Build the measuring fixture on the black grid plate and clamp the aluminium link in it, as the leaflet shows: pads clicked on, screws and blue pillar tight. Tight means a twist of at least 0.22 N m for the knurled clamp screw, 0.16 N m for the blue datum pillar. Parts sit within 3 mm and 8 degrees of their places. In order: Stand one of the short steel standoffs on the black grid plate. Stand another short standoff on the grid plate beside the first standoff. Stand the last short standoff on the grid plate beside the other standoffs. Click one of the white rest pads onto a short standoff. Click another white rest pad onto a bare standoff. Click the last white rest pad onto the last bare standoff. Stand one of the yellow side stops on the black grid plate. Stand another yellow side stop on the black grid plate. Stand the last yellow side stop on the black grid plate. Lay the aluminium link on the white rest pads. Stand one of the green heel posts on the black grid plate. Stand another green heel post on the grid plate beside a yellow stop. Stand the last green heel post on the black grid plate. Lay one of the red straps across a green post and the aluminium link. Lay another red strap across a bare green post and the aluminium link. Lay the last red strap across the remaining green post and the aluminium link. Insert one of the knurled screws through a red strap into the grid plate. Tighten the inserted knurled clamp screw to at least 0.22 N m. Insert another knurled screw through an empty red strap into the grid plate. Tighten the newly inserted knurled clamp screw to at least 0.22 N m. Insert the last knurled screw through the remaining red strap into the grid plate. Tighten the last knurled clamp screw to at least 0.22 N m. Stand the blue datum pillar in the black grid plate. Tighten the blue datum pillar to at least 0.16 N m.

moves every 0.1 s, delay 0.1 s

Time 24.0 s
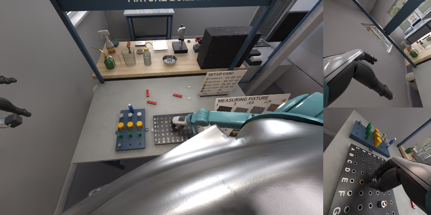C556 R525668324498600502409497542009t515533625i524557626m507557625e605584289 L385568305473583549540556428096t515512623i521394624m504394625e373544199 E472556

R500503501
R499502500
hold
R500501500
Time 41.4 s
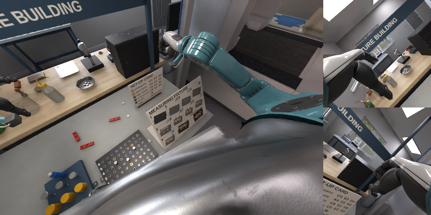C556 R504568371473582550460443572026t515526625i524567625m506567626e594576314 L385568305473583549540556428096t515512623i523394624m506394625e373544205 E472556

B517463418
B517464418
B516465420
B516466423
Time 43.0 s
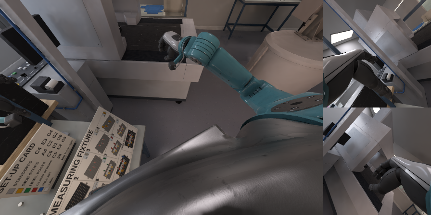C556 R504568371473582550460443572026t515526625i524567625m506567626e590577315 L385568305473583549540556428096t515512623i523394624m506394625e373544200 E472556

hold
hold
hold
hold
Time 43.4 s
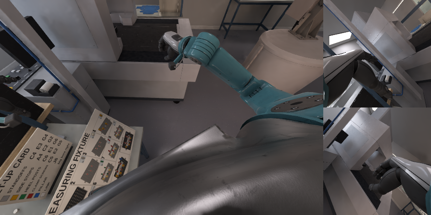C556 R504568371473582550460443572026t515526625i524567625m506567626e590577315 L385568305473583549540556428096t515512623i523394624m506394625e373544199 E472556

hold
hold
hold
hold
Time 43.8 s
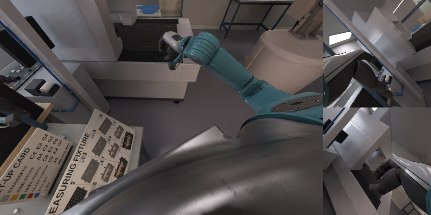C556 R503568371473583550460443572026t515526625i524567625m506567626e590577315 L385568305473583549540556428096t515512623i523394624m506394625e373544199 E472556

E508499
E526498
E553495
E581492
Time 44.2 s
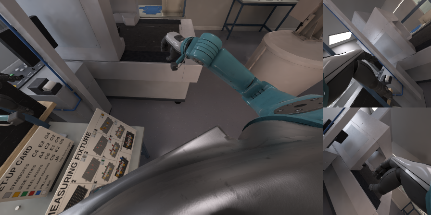C555 R512568370476583551465443575026t515526625i524567625m506567626e595577309 L390568312476583551535556425096t515512623i523394624m506394625e371544207 E475555

E609490
E632488
E650486
E662485
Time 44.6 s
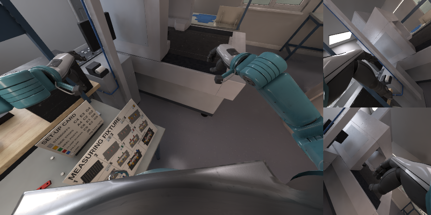C553 R575569349502583556503443582026t515526625i524567625m506567626e620577257 L440569354502583556497556418096t515512623i523394624m506394625e374545269 E503553

E668485
E666485
E658485
E644486
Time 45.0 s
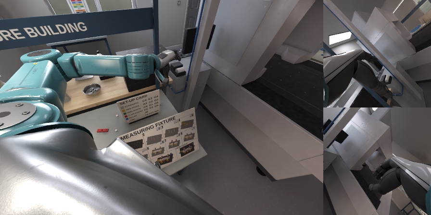C549 R635570269539582541557443560026t515526625i524567625m506567626e607579170 L537570363539583541443556440096t515512623i523394624m506394625e432547343 E544549

E624488
E599491
E570494
hold
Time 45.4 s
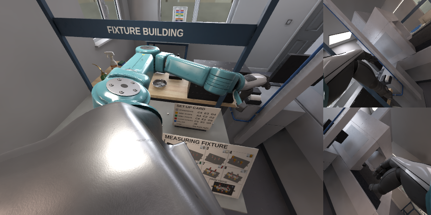C546 R637571201554583517578443526026t515526625i524567625m506567626e567580127 L595571330554583518422556474096t515512623i523394624m506394625e493548362 E572546

hold
hold
hold
hold
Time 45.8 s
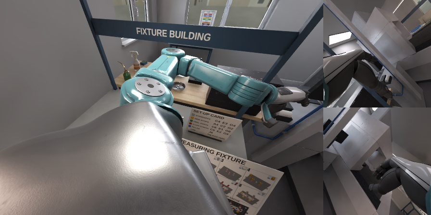C546 R632571183556583510581443515026t515526625i524567625m506567626e552580119 L608571316556583510419556485096t515512623i523394624m506394625e511548362 E580546

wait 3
Le499510499
Le499517498
Le499520497
Le499522496
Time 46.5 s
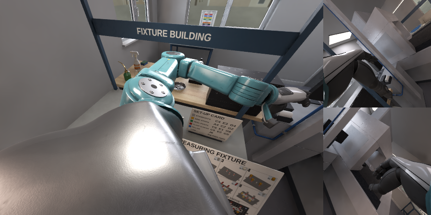C546 R632571183556582510581443515026t515526625i524567625m506567626e552580119 L608571316555583510419556485096t515512623i523394624m506394625e511551361 E580546

Le500524494
Le500525493
Le501525492
Le501527490
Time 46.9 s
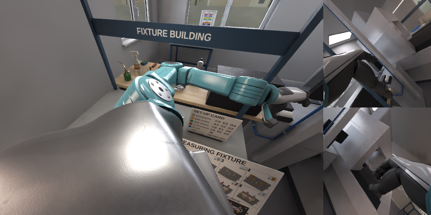C546 R632571183556583510581443515026t515526625i524567625m506567626e552580119 L608571316555583510419556485096t515512623i523394624m506394625e511564358 E580546

Le501531487
Le502533484
L500500499e503535480
Le505536476
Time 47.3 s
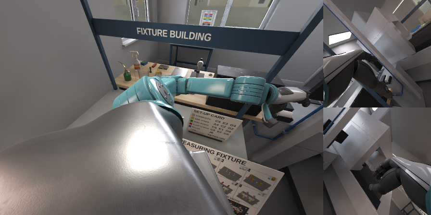C546 R632571183556582510581443515026t515526625i524567625m506567626e552580119 L608571316556583510419556485096t515512623i523394624m506394625e511573354 E580546

Le506535473
L500501500e504525480
Le502511491
hold
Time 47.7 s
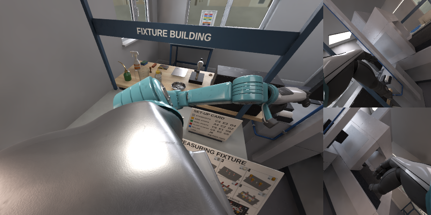C546 R632571183556583510581444515026t515526625i524567625m506567626e552580119 L608572316555583510419556485096t515512623i523394624m506394625e513587344 E580546

hold
hold
L494506508500500502500t500498501i500506501m500503500
L487514518499499503500t500492501i500511501m500508500
